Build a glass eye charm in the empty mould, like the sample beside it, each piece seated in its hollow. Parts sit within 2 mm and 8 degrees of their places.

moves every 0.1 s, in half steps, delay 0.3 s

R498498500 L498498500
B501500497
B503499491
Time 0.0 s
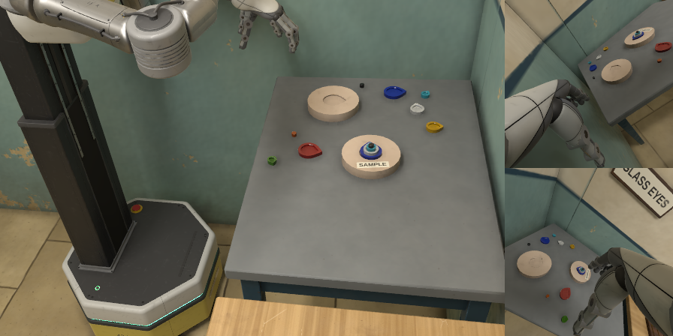C540 R495665560500600500598500480104t509490633i525612635m507613635r489613631e447617480 L487704650500600500402500520104t509510633i525388635m506387635r489387631e396706672

B506498481
B508497472
R499500496 B511496462
B514495453
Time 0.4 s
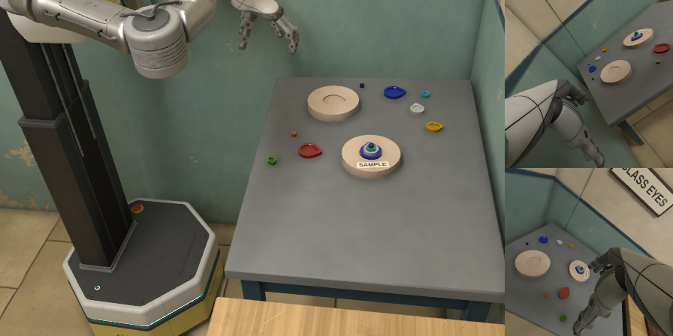C540 R494665556500600500597500478104t509490633i525612635m507613635r489613631e445617477 L489704646500600500403500523104t509510633i525388635m506387635r489387631e399706670

B516494445
B518493438
B520492432
B522491426
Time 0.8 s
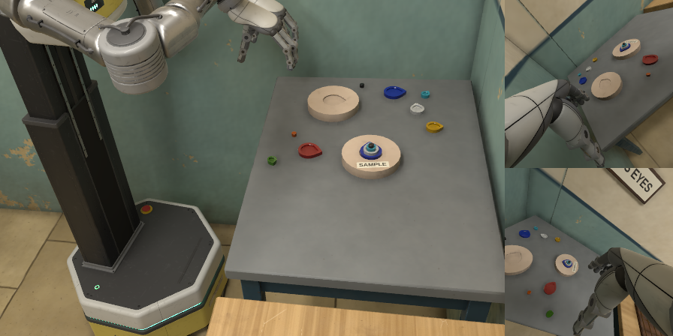C540 R493665539500600500594500467104t509490633i525612635m507613635r489613631e437617468 L498704629500600500406500533104t509510633i525388635m506387635r489387631e409706664

B523491422
B524490419
B524490416
B525489414
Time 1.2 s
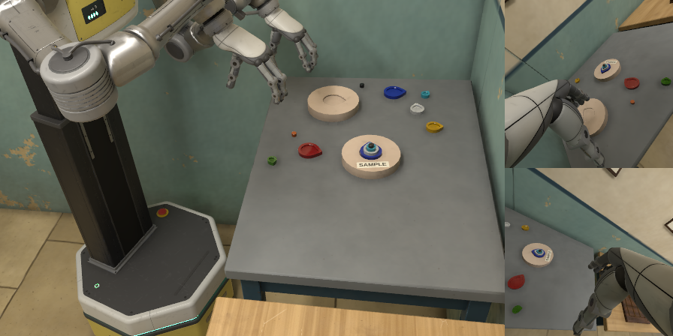C540 R484665504500600500584500446104t509490633i525612635m507613635r489613631e411617446 L510704590500600500416500554104t509510633i525388635m506387635r489387631e432706643

B525490415
B525490416
B523490419
B522491422
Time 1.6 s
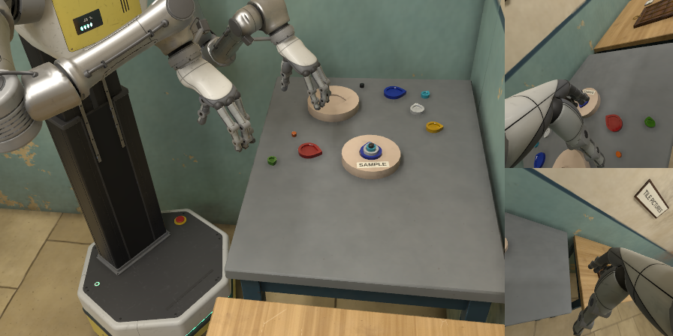C540 R469665473500600500571500430104t509490633i525612635m507613635r489613631e389617435 L512704553500600500429500571104t509510633i525388635m506387635r489387631e446706625

B521491426
B520492432
B518493439
B516494446
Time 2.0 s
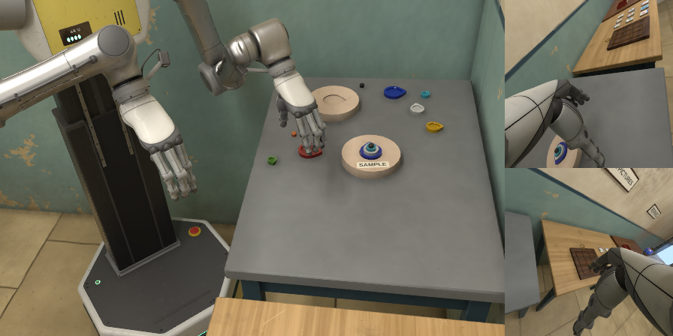C540 R445665445500600500553500415104t509490633i525612635m507613635r489613631e358617426 L506704512500600500447500585104t509510633i525388635m506387635r489387631e458706597

B514495454
B511496462
B508497472
B505498482
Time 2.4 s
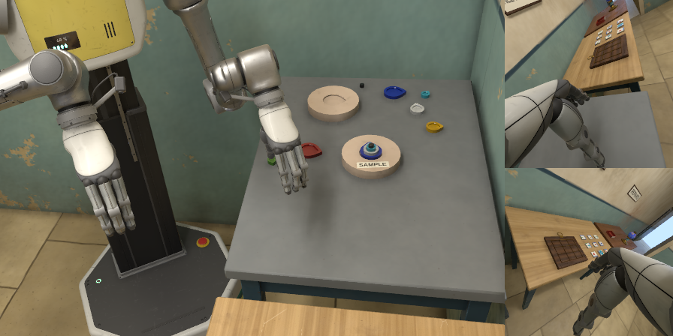C540 R424665428500600500537500407104t509490633i525612635m507613635r489613631e333617424 L495704484500600500463500593104t509510633i525388635m506387635r489387631e463706575

B503499491
hold
hold
hold
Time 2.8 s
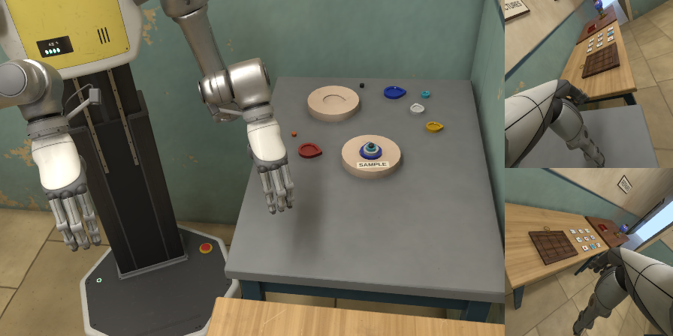C540 R414665422500600500530500405104t509490633i525612635m507613635r489613631e322617425 L489704473500600500470500595104t509510633i525388635m506387635r489387631e464706564

hold
Lr499517501
Lr499546491
Li501500500r500566460
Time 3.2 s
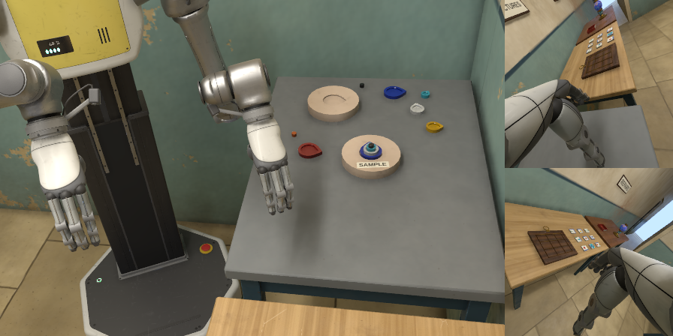C540 R414665422500600500530500405104t509490633i525612635m507613635r489613631e321617425 L489704473500600500470500595104t509510633i525388635m506387635r489387631e464706563

Lr501551443
Lr502522452
hold
Lr501499493
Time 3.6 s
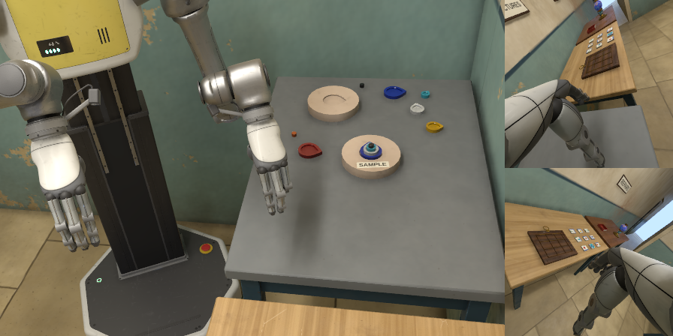C540 R414665422500600500530500405104t509490633i525612635m507613635r489613631e321617425 L489704472500600500470500595104t509510633i525388635m506387635r488447608e464706563

Lt500497501i500502501m500501500r500500498
L511502510500494500500t501494501i500505501m500505500e514496512
L526506520500488500500t501491501i500508501m500508500e530492530
L551510525498480500500t502490500i500509500m500510500e530492532
